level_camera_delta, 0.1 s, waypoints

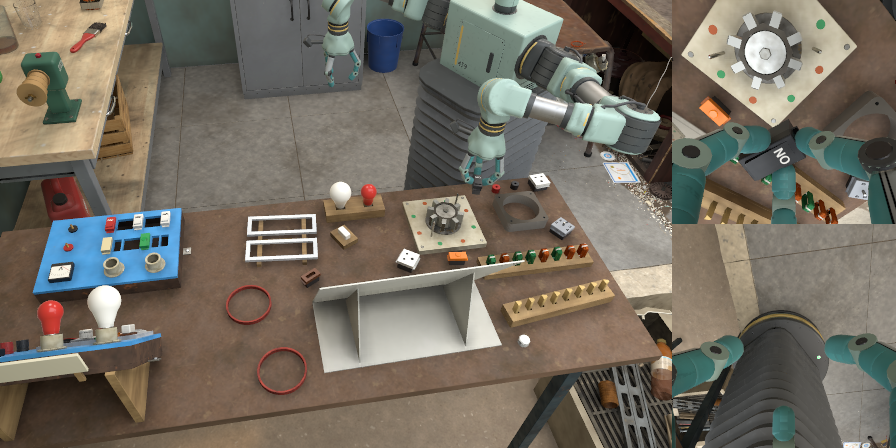R 11 896 1465, 0 100 2, 47 -2 88, 66, tips 0 -41 147, 36 20 147, -35 20 147. L 365 903 1006, 0 100 0, 15 0 99, 22, tips 0 18 145, 17 -10 146, -17 -10 146. Base. Camera 1903, 0 73 68, 100 -1 0

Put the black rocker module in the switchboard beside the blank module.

R491504499499500499501t500500500i500500500m500500500 L491502499500499499486t500492497i486506494m514504494 B538477456
